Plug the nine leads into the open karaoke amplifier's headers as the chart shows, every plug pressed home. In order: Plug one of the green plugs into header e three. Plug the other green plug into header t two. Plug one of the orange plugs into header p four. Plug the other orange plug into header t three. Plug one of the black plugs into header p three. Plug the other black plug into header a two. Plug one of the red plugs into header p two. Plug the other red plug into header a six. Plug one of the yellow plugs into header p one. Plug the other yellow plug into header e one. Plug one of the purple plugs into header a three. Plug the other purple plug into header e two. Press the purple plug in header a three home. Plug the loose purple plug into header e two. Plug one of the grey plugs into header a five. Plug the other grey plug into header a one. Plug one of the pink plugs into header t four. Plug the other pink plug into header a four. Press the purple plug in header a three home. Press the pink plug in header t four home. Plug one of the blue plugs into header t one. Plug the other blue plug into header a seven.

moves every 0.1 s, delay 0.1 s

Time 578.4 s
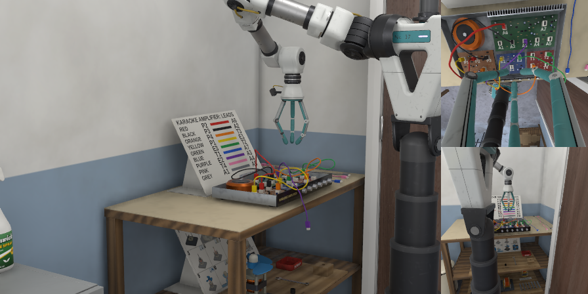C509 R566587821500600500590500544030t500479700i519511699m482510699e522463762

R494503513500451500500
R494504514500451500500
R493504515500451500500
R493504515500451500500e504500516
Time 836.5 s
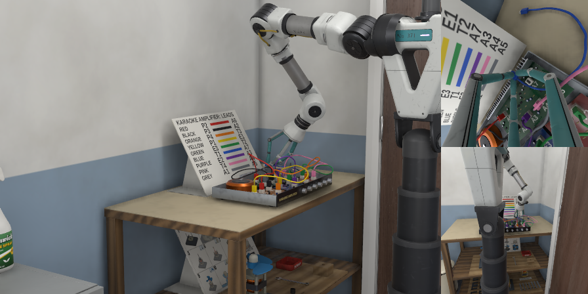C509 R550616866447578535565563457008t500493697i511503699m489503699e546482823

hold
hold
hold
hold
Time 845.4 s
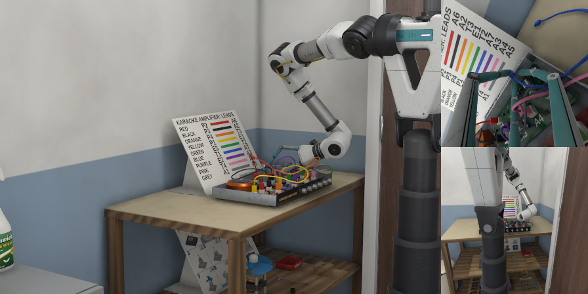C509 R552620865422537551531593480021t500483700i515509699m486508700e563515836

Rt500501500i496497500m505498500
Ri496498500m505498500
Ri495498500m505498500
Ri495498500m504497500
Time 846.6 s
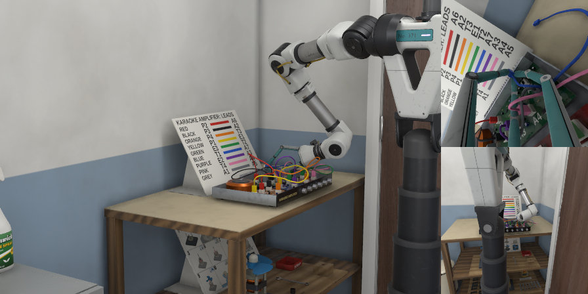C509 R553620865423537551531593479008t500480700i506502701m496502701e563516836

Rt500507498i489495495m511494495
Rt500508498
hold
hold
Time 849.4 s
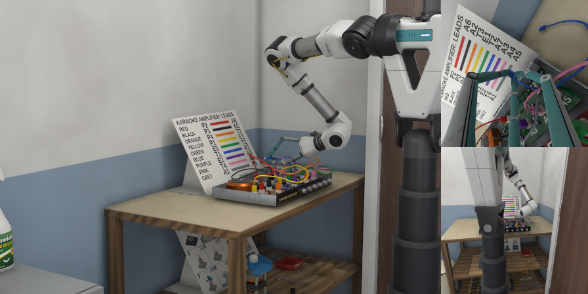C509 R553612865423537551531593479005t500482699i505501700m497501700e560509835

hold
R500499499
hold
hold
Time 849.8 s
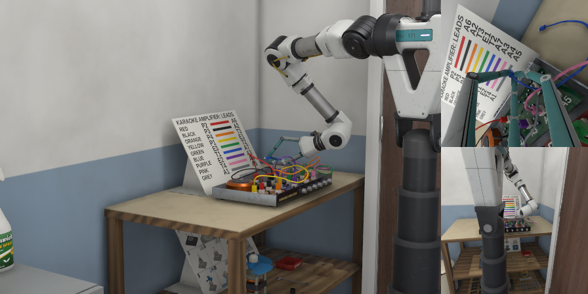C509 R553612865423537551531593479005t500482699i505501700m497501700e560509835

hold
hold
hold
hold
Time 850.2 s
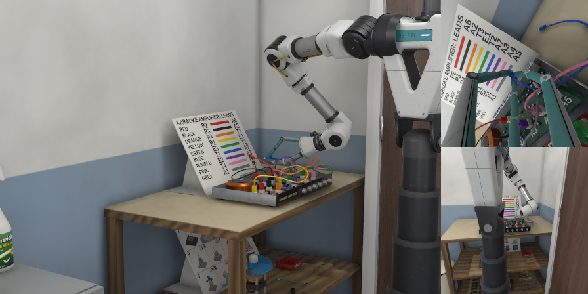C509 R552612865423537551531593479005t500482699i505501700m497501700e560509835

hold
hold
hold
hold
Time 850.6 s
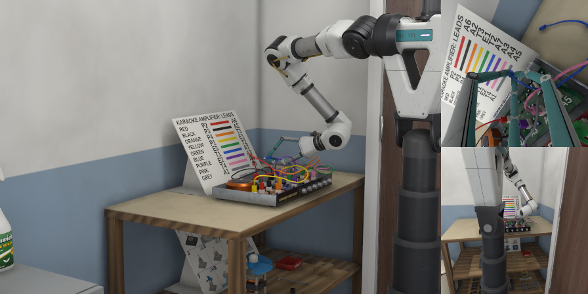C509 R552612865423537551531593479005t500482699i505501700m497501700e560509835

hold
hold
hold
hold
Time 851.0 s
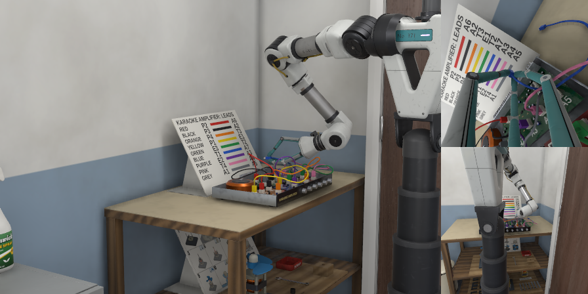C509 R552612865423537551531593479005t500482699i505501700m497501700e560509835

R501490500500500495500t500510497i484492493m516491493
R502480500500500489500t500511497i483492493
R503471501500499480500m516491492
R504467500501497473500
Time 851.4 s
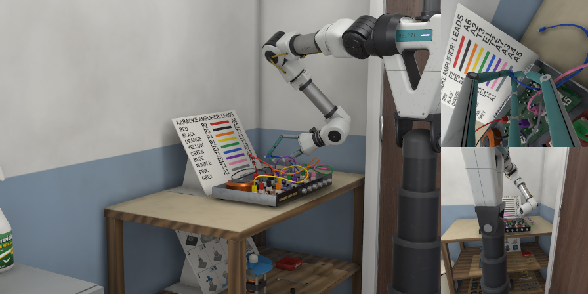C509 R553609865425542551537590479005t500482699i505501700m497501700e557506834

R505467498502494467500
R506469495504491464500
R507471492505488463500
R507474490506486464500
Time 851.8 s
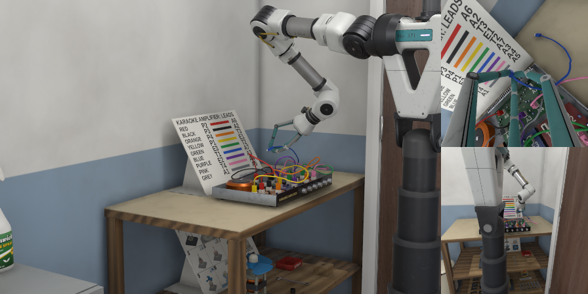C509 R555601864441565548568572485005t500482699i505501700m497501700e546484823

R507477488505483464500
R507479487505481465500
R508481485504479466500
R509483484503478467500
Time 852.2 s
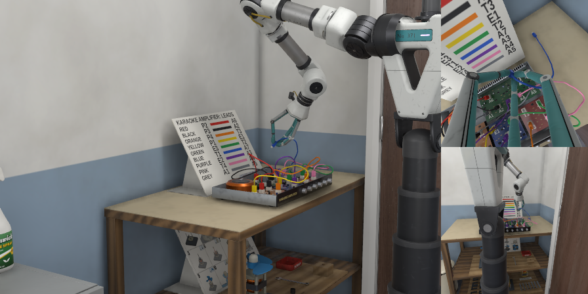C509 R559594860462582542591540503005t500482699i505501700m497501700e537467804

R510485484502476468500
R510488483501474469500
R511491482500472471500
R513494480500471472500
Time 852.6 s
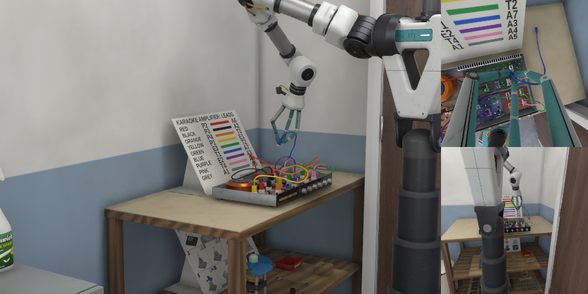C509 R563591854482591536595506530005t500482699i505501700m497501700e532459787

R515496479499470474500
R516499477498469476500
R515500478497472479500
R513502481497475483500
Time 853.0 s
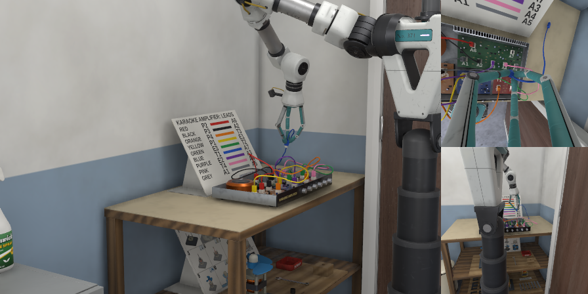C509 R568590847498595532578482560005t500482699i505501700m497501700e529459775

R510503486498481487500
R507505491498487491500
hold
R503502498499497498500
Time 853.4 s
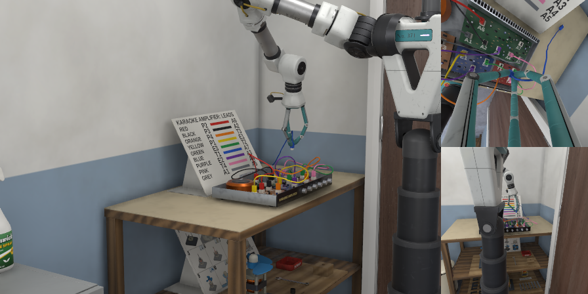C509 R571591843505595530560473576005t500482699i505501700m497501700e527461769

hold
hold
hold
hold
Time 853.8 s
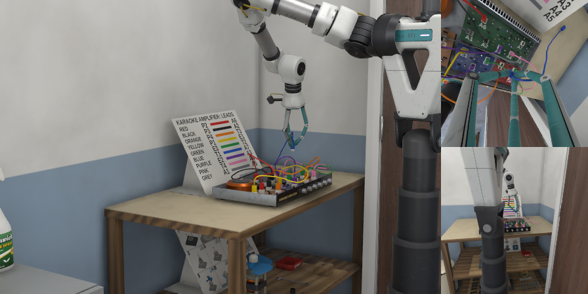C509 R571592842506595529558473577005t500482699i505501700m497501700e526461769

hold
hold
hold
R503500500
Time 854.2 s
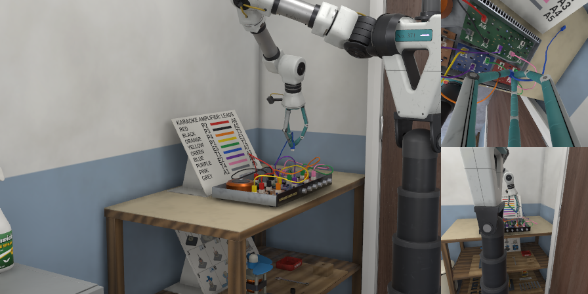C509 R571592842506595529558473577005t500482699i505501700m497501700e526461769

R504500500
hold
hold
hold
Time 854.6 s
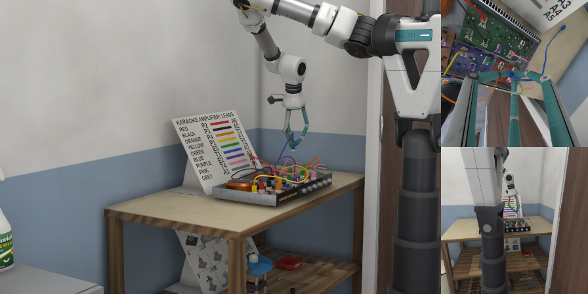C509 R571592842506595529558473577005t500482699i505501700m497501700e526462769

R502508499500496501500
R502519500501494502500
R502530501501494502500
R502536502
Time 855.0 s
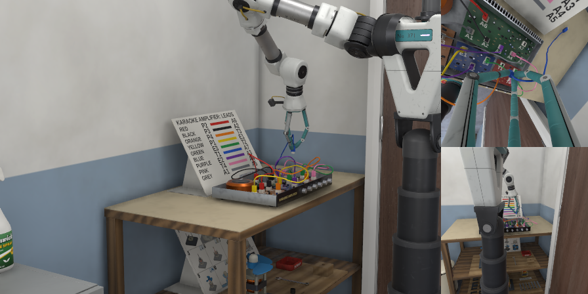C509 R571596842504595530555473579005t500482699i505501700m497501700e526463771

R501538501
R501537500
R502532499
R502527499
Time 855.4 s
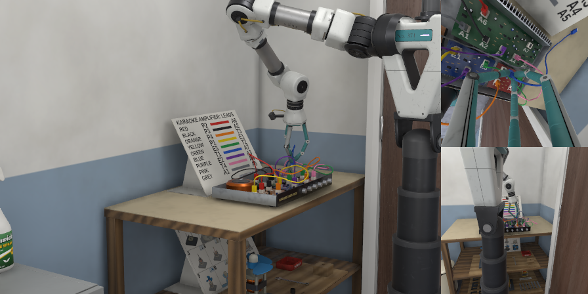C509 R571608843503595530554473580005t500482699i505501700m497501700e524472778

R503519498
R505513497
R506507497
R508504495
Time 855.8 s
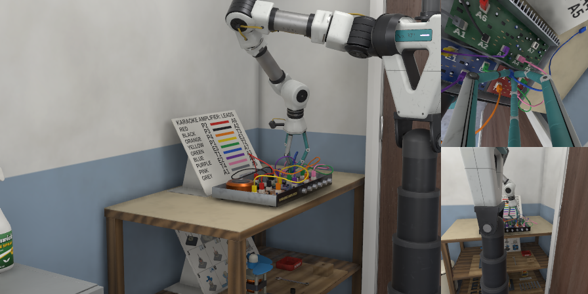C509 R571615842502595530554473580005t500482699i505501700m497501700e524478782

R508501495
R508500496
hold
hold
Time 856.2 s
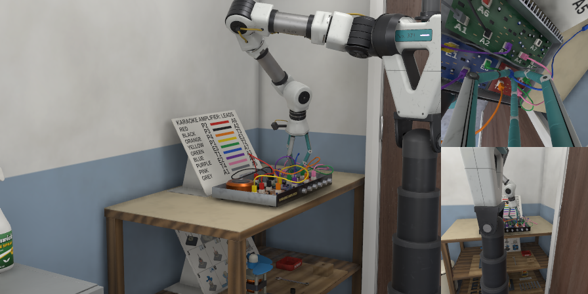C509 R573615841502595530554473580005t500482699i505501700m497501700e523480782

R503499499
R502499499
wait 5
R501499499
hold
hold
R501501499499502500500t500515494i478489489m522488489
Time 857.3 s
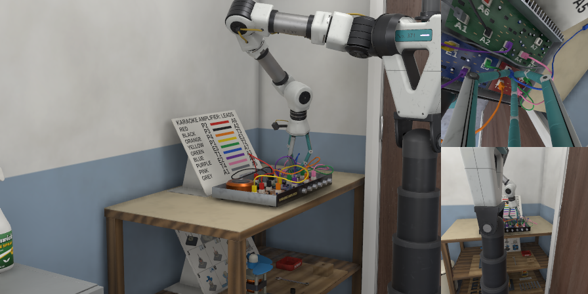C509 R574615841502595530554473580005t500482699i505501700m497501700e523480782

R501502499499504500500t500516494i477488488m523487488
R501502499499504500500
R501502499i476488489
R501502499
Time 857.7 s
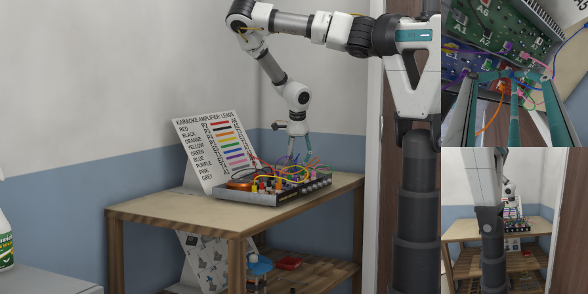C509 R573616841503595529556474578004t500483698i505501700m498501700e524480783

R501503499
R502504500
R502504500
R502504500
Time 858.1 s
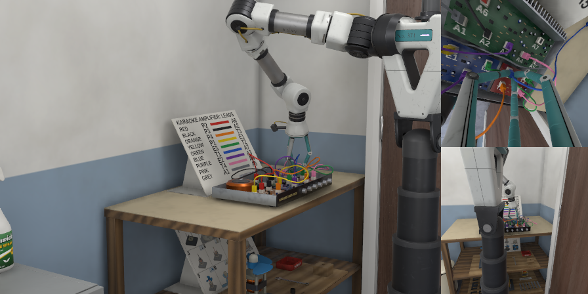C509 R573617841504596529557474578004t500483698i505501700m497501700e524480784

R502505500
R501506500
R501506500
R501506501
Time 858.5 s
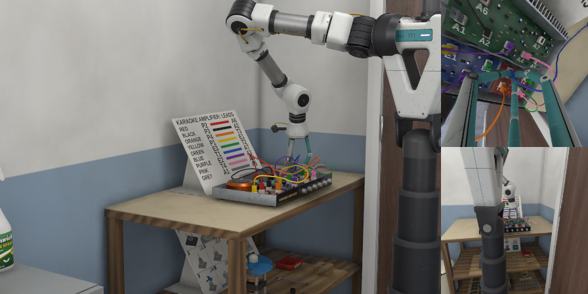C509 R574618840504596529557474578003t500484698i505502700m498502700e524481784

hold
R501505501
hold
hold
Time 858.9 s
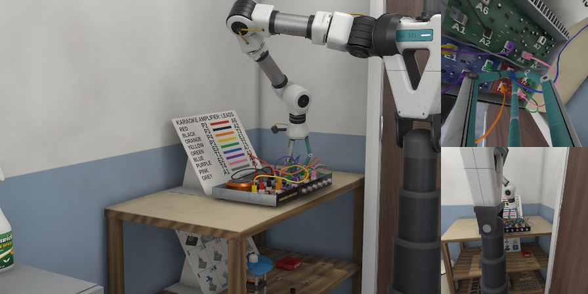C509 R574619840503596529557474578003t500485697i505502700m498502700e524481785

hold
R501503500499500499500t500516495i473485485m526484485
R500502500498500498500t500523492i465481480m534479480
R499502500497501497500i464480479m535479479
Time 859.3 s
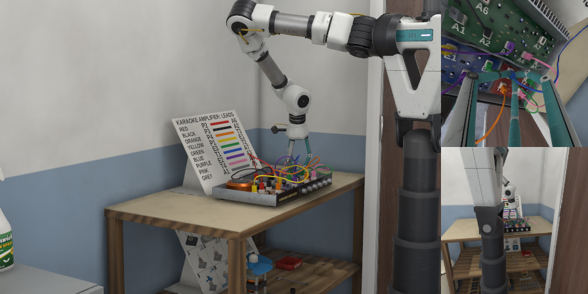C509 R573619840504596529557474578003t500485697i505502700m498502700e524481785

R498502501497501497500t500523491m535479478
R498502501497501497500
R499502501498500497500m535478478
R500504501i464479478
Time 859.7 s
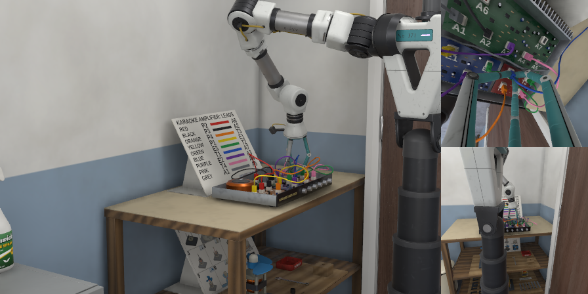C509 R573619840507596526557475578002t500486696i505503700m498503700e525478787

R500506500
R501508500
R501509500t500522492
hold
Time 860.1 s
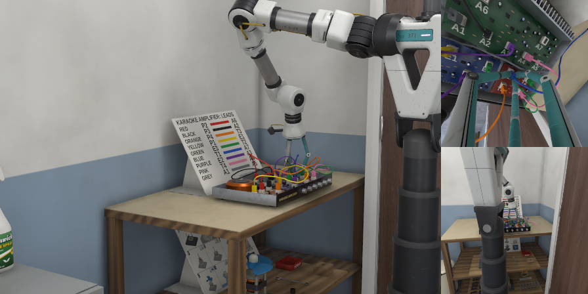C509 R573619841509596525556474579002t500487696i505503700m498503700e526477788

hold
hold
hold
hold
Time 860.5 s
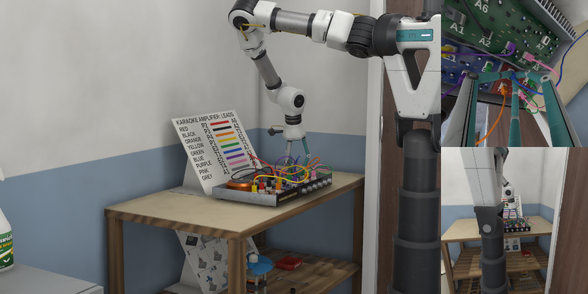C509 R573620840509596525556474579002t500487696i505503700m498503700e526478788

hold
R501503500498500502500t500519494i468481481m531480481
R502501501496500503500t500513497i474485487m525483487
R502500502494500504500t500509499i479488490m520486490
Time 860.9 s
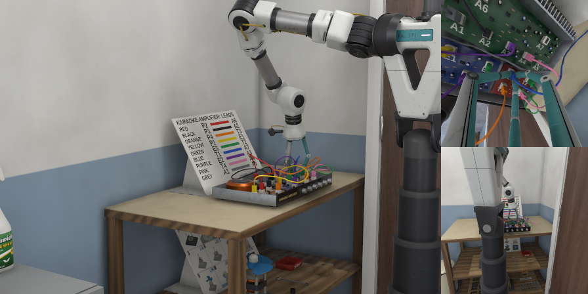C509 R573620840509596525556475579002t500487696i505503700m498503700e526478789

R503500503493500505500t500507499i482490492m516488492
R503500502492500505500t500506499i485492493m514490493
R503500502493500505500t500505499i486492494m513491494
Rt500504500i492496496m507495496
